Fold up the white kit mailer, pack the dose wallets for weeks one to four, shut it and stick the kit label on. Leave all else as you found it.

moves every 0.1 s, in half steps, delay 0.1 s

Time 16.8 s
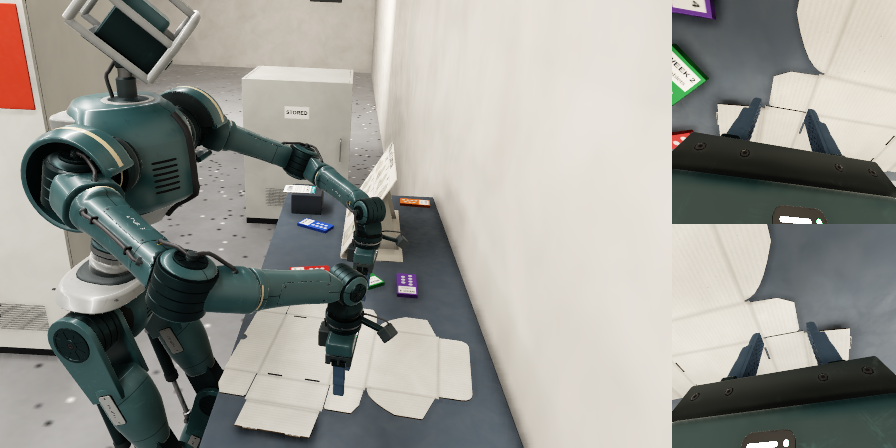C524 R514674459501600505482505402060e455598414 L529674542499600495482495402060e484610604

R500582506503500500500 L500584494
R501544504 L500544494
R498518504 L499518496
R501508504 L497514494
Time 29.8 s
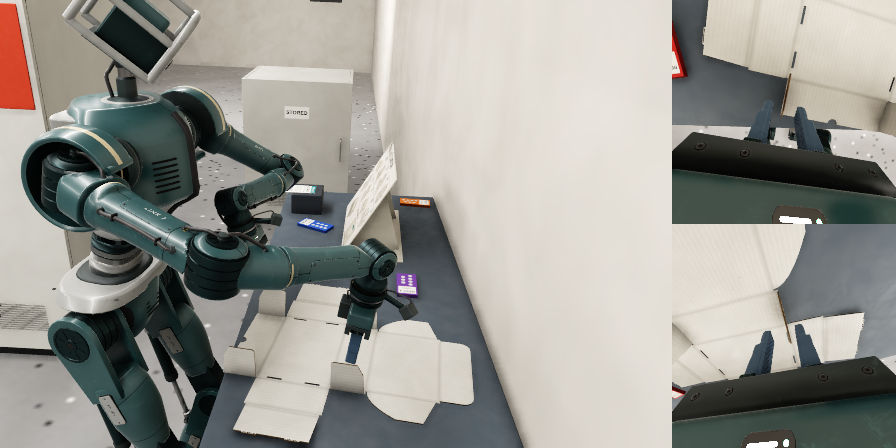C524 R519666468486599503482500402030e465596427 L469667538537593493482500402030e473621612

hold
R500526500 L509532497
R499550501500500500484 L516560493500500500484
R496556504 L517562492
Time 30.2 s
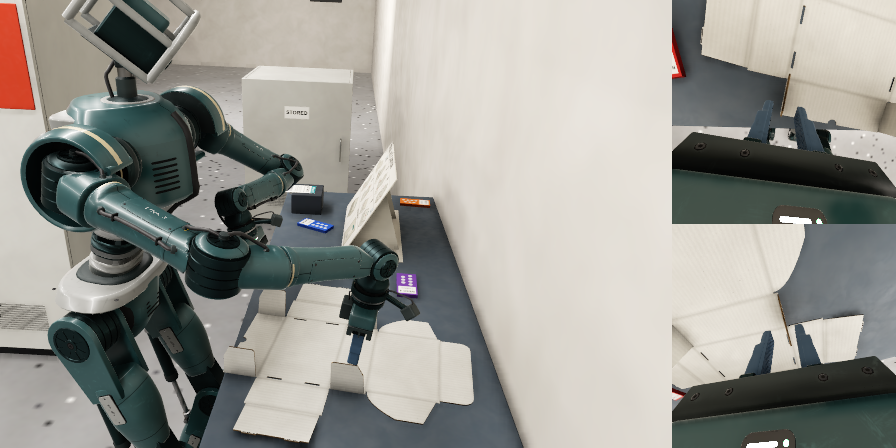C524 R519667467486599503482500402030e465597428 L470670537537593493482500402030e472621612

R496546504500498500473 L516546491500500500471
R497528503 L509526495
R499510501
hold
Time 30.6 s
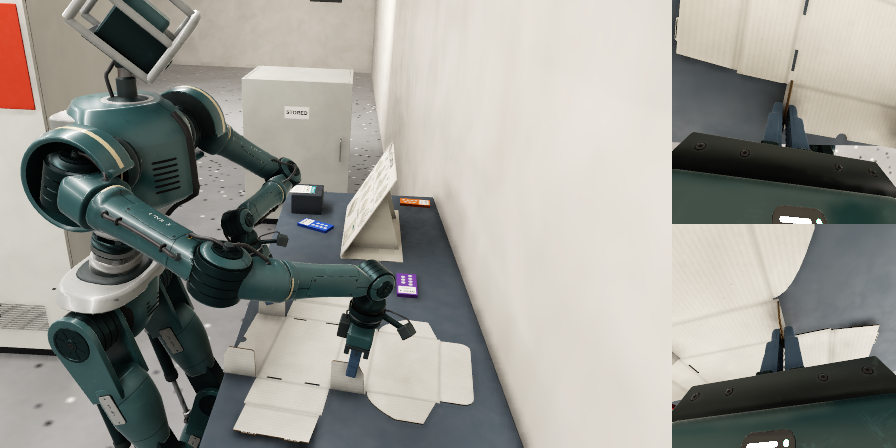C524 R519677468486599503483500402003e464602430 L473680536537593494482500402003e471623612

L501500501501500504500
L508494500505500526500
L518490499510500548500
L526488498512500560500
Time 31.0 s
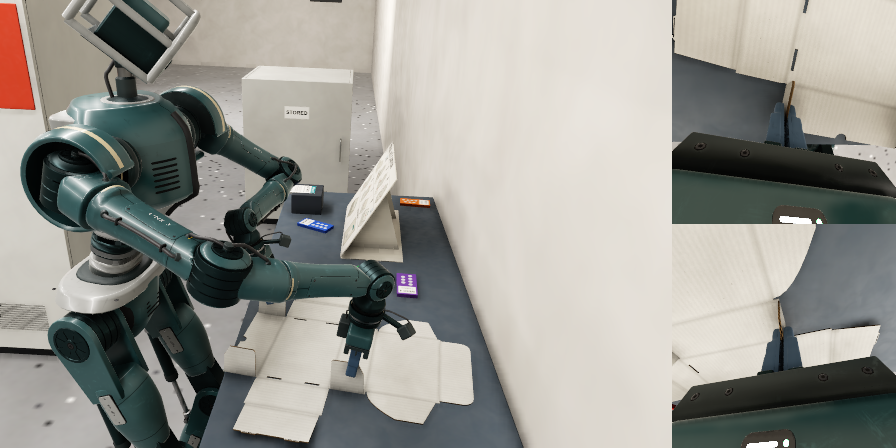C524 R519677468486599503482500402002e464602430 L474679536530595495482500402003e472622612

L527490497511500561500
L524494497508500553500
L521498496507500540500
L519500496507500534500
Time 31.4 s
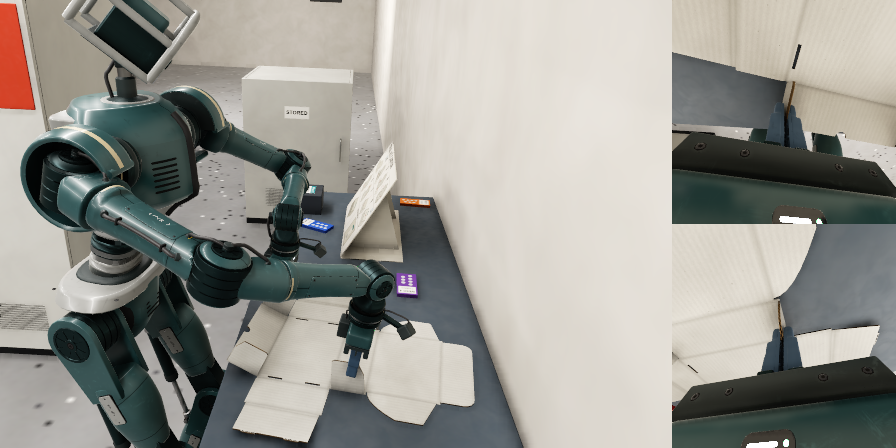C524 R519677468486599502482500402002e464602430 L478676535488599502482500402003e479616608

L519502496507500534500
L519504496506498533500
L519506496506498533500
L519508496506500533500
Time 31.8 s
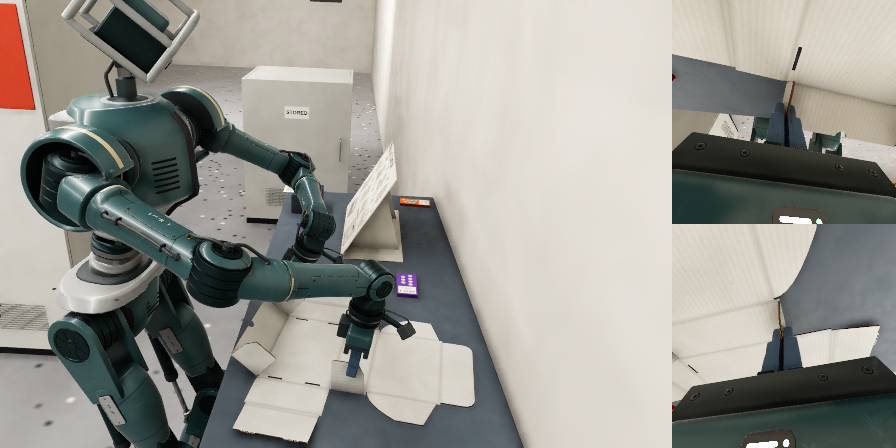C524 R519677468486599502482500402002e464602430 L481675534465593507482500402002e482616602

L520510498506500533500
L521514496507500540500
L524518497510500546500e518500420
L519518496509500536500e518492428
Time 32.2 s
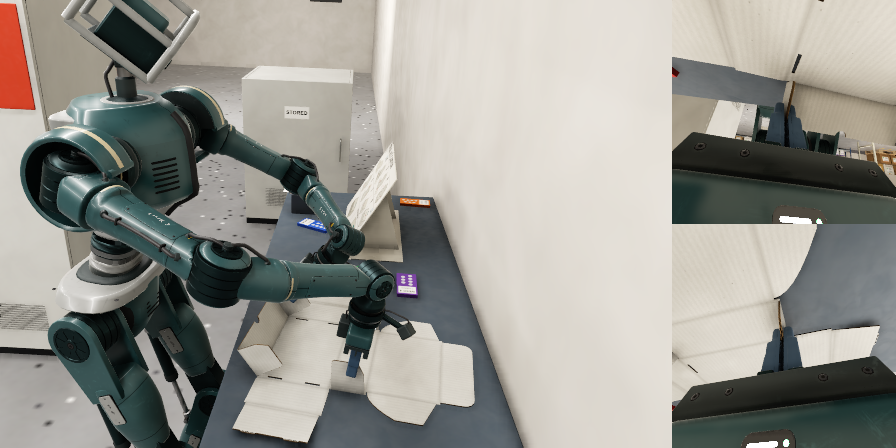C524 R519677468486599502482500402002e464602430 L486675534437577511482500402002e484618591

L510516499505500517500e510494458
L497512503499500490500e502492514
L484508504494500464500
L476504506490500449500
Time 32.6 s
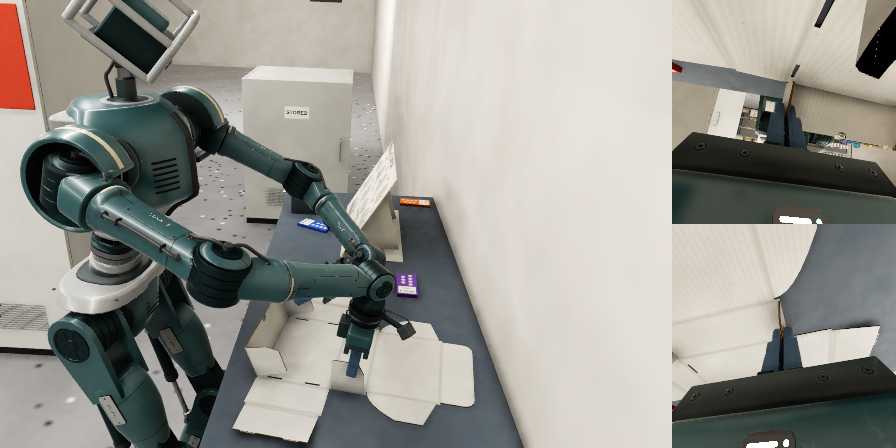C524 R519677468486599503482500402002e464602430 L488676533426566514482500402003e487615583

L471504508489500442500
L469506507489500439521
L470508506489500444500
R499500501499500496500 L476494506491500456527
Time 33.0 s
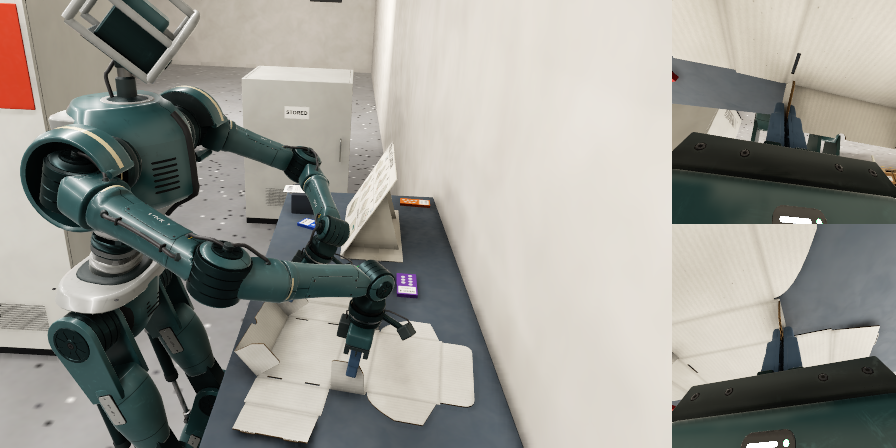C524 R519677468486599503482500402002e464602430 L484675534455589509482500402003e485610600

R494496500496500481500 L497448506495500474500
R489490500493500466500 L523420504497500491500
R483488499491500456500 L558434492499500501500
R477490502492500450500 L585462483501500507500
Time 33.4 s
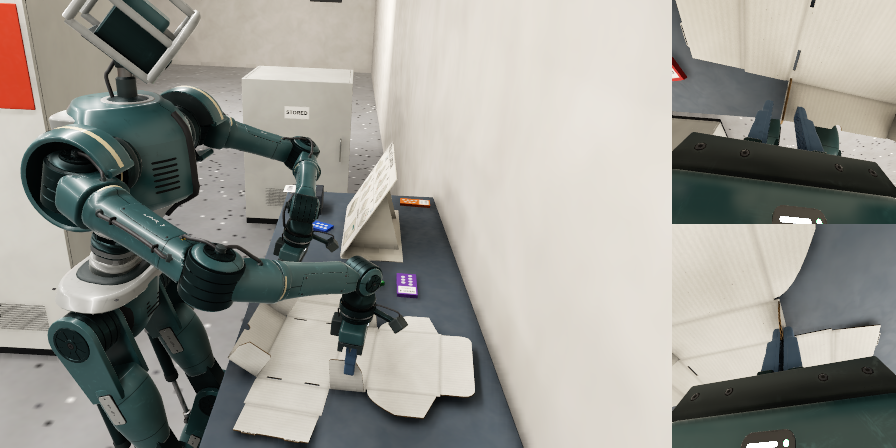C524 R517676469499600500482499402002e462600424 L482667535481598504482500402030e485605607

R476492503492498450500 L598482479503500509500
R474492505490498449500 L598490479503500509500
R474496505490498449500 L600498481501500507500
R477498505492498453500 L601504482501500507500
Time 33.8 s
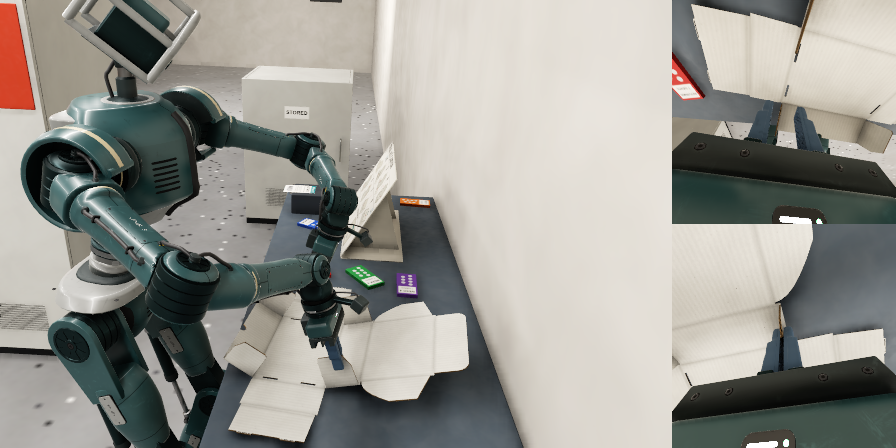C524 R512673469534594493482499402003e454599413 L502661531475597504482500402030e489601599

R489498502495500472500 L600514481503500506500
L586518480503500506500
L550514489
hold
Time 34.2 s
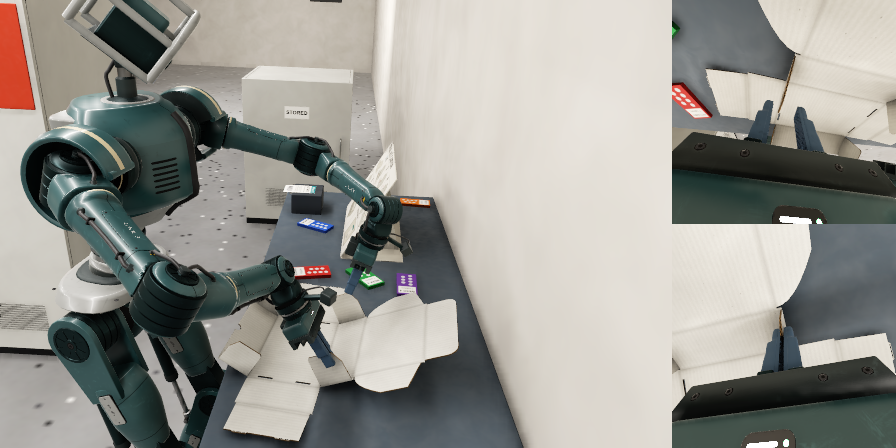C524 R509673470553584490482500402002e451602411 L522663527469595505482500402030e493600582

hold
L500500500
L499508501
R500500500500500497500 L491528503
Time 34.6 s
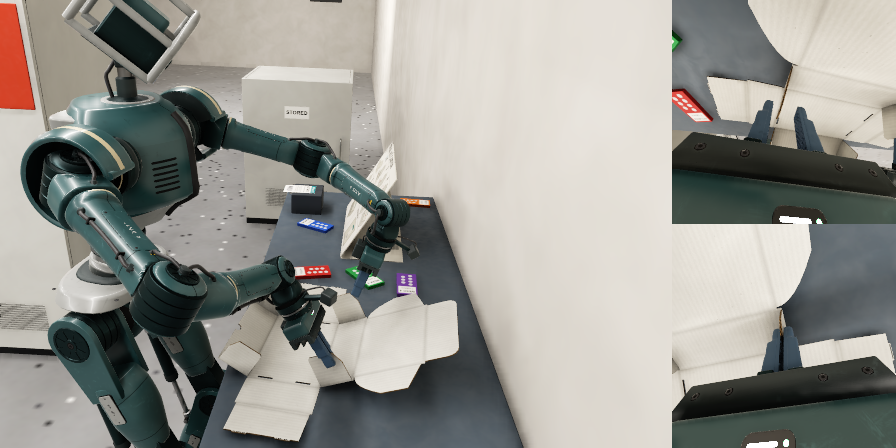C524 R509673470553585490482500402002e451602411 L524663527469595506482500402030e493600580

L486548505500500500484
L483550502
L486538500500500500470
L493520498
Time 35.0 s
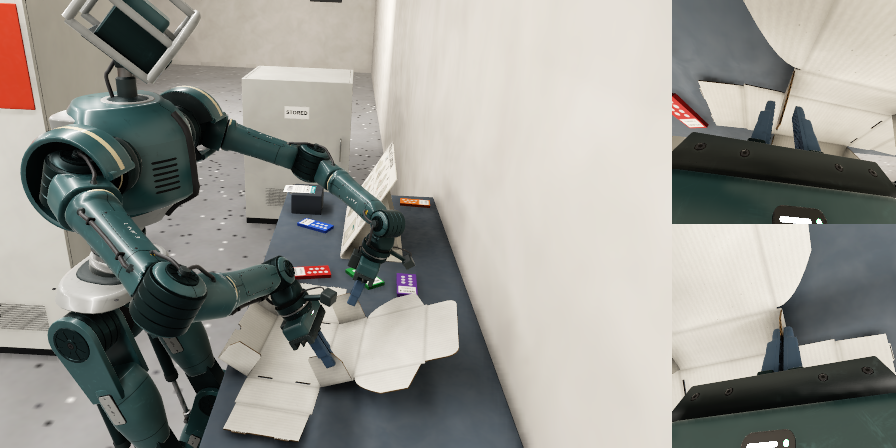C524 R509673470553584490482500402002e451602411 L522672527470595506482500402021e492604581

hold
hold
R501502499499500499522
hold
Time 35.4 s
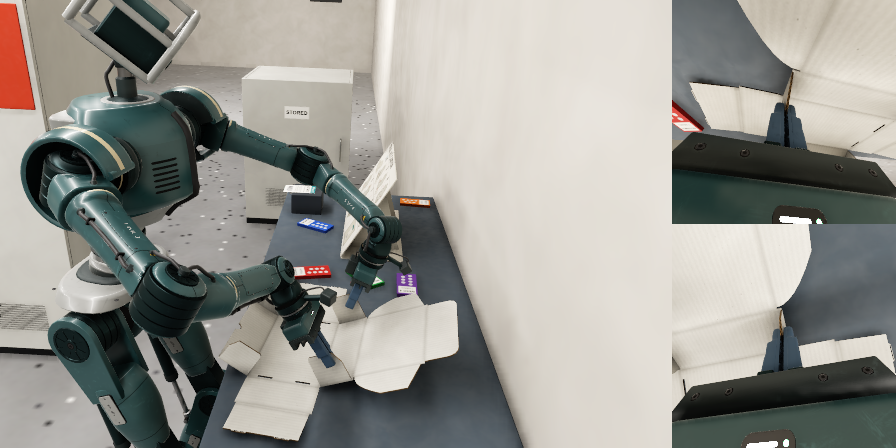C524 R509673470553584491482500402002e451602411 L521674527470595505482500402003e491605581

hold
L500500500
hold
hold
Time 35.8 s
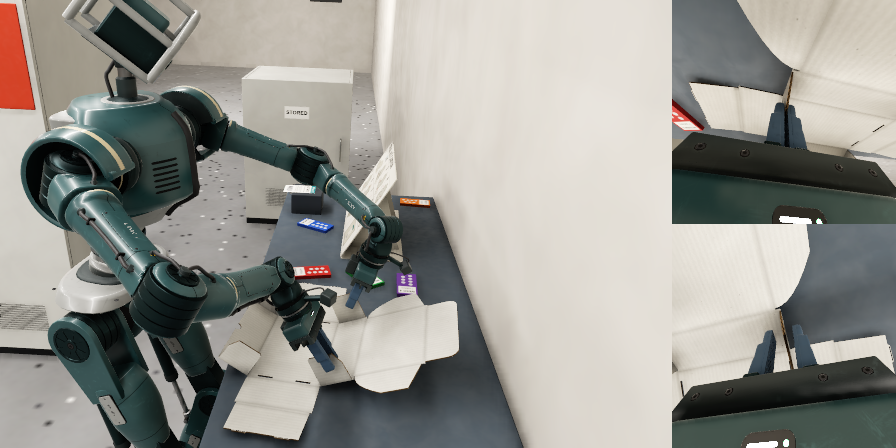C524 R509673470553584490482500402024e451602411 L521674527469595505483500402002e491605581

R494490500 L499502501499502493500
R476462501 L487502504497502473500
R459440500503504500500 L477504505493500454500
R453446506508526506500 L470506506489500444500
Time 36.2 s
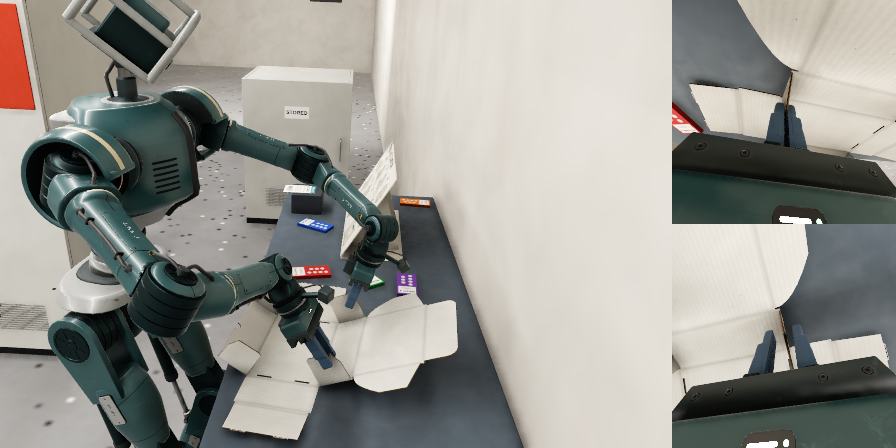C524 R507670470553584490482500402024e450600410 L520674528476597505482501402003e491605585

R456466511517550512500 L467510506489500442500
R457478516521562516500 L467516506488500440500
R456480514521564516500 L466524505489502442500
R456480514522564515500 L466530505490502443500
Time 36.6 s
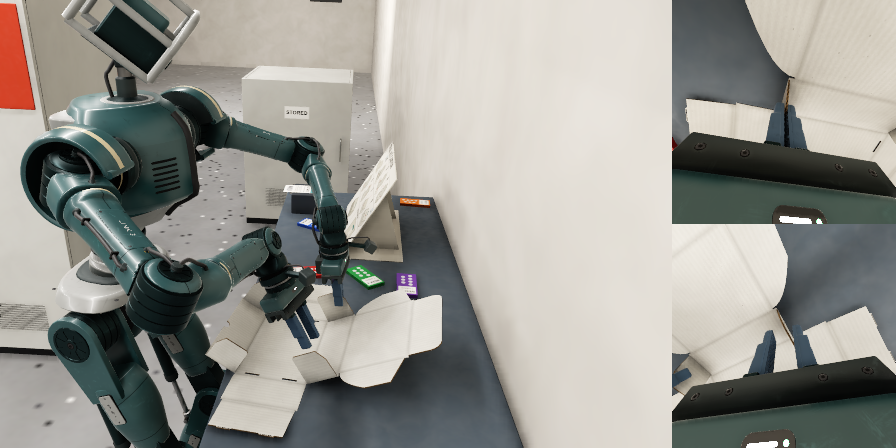C524 R498661471546588486459506409024e450600410 L515674529513599498483500401003e487605602

R457480513522562515500 L470530503490500449500
R453484511521562516500 L481528504493500469500
R452488510519562515500 L490526504
R452496507519564515500
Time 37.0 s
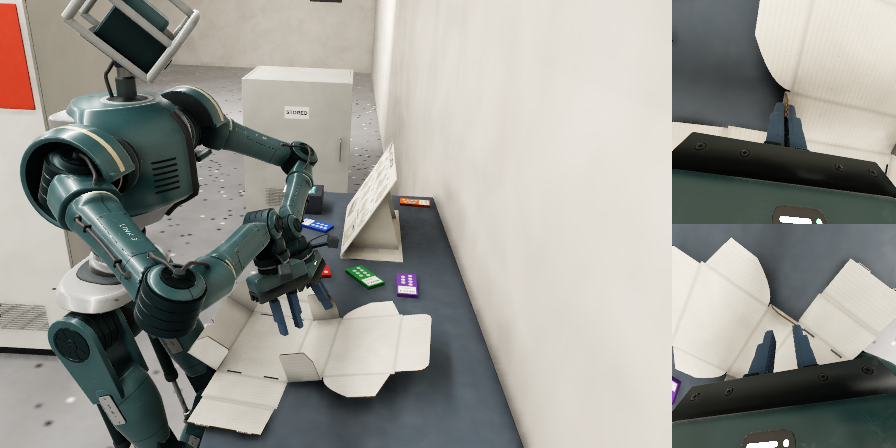C524 R488657474527595483421512439024e451603412 L509677529551586491482500402003e483610606

R449500504522564515500
R446506504522562515500
R446512504519560515500
R452534504517550512500
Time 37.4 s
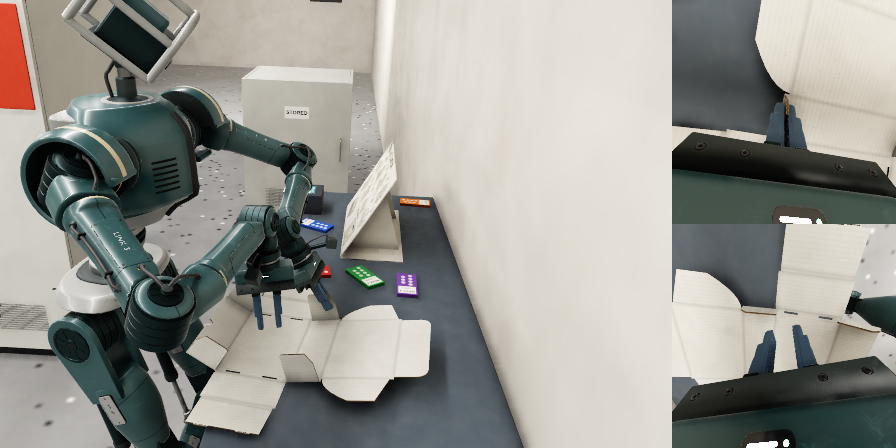C524 R476656476508599492401507490024e447608410 L509678529553584489482499402003e482611607

R460554504512536507500
R476542501507518504500
hold
R501500501
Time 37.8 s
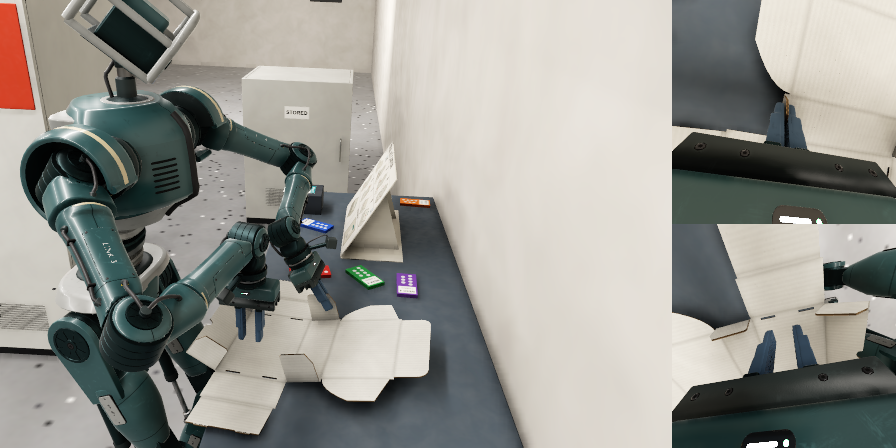C524 R467664476500600500402500518024e439614407 L509678529553584489482499402002e482611607

hold
R501502501
R504516499
R509526497
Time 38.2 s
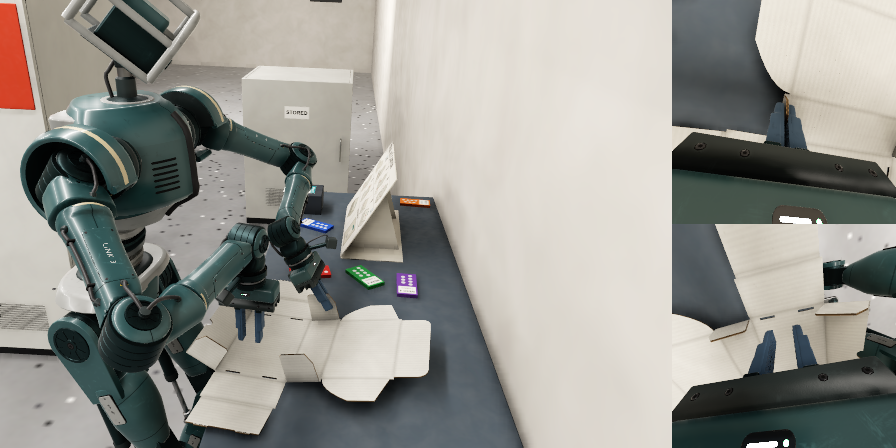C524 R467664477500600500402500518024e439614407 L509678529553584489482499402002e482611607

R521518496
R534504495
R543498493
R544502491
